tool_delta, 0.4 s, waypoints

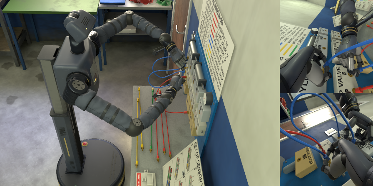R 278 1155 1328, 64 54 55, -1 -71 71, 2, tips 18 34 106, 19 58 107, 7 45 62, -10 43 56, -22 42 51. L 279 1043 1320, 65 71 -27, 2 34 94, 2, tips 18 -34 106, 19 -58 108, 7 -45 63, -10 -43 55, -22 -42 51. Base. Camera 2197, 1 68 73, 100 -1 0

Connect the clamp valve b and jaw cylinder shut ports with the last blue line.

R490499509499507500498t501508497i502492495m500500500r500500500l501499501 L492500508501505500498t501492497i501509494m500500500r500501500l500499500 B500500500
